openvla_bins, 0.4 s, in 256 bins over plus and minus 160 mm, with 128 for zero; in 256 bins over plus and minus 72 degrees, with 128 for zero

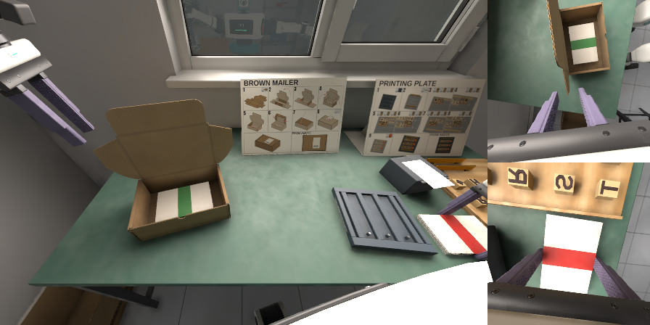R 610 196 460, 0 72 69, -3 69 -72, 108. L -372 -67 377, 16 66 73, 28 68 -68, 45. Base. Head -16 44. Camera 1205, 0 -72 -69

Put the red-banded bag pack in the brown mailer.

118 91 92 128 128 128 195 128 128 128 128 128 128 89 128 128 128 128 128
